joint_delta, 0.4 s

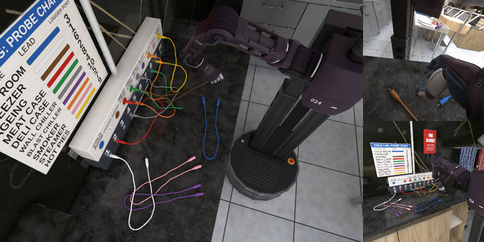R joints 145 50 107 102 15 68 15, 64 -442 88, -41 11 -91, 26 97 0, 13, tips 15 22 90, 14 57 91, 6 36 63, -8 34 56, -18 33 49. Torso joints 736. Base. Camera 758 -249 903, -43 -25 -87, -45 89 -3

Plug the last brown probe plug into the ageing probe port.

R494523503488498490495501t500500500i500500500m500500500l500500500 B500500500
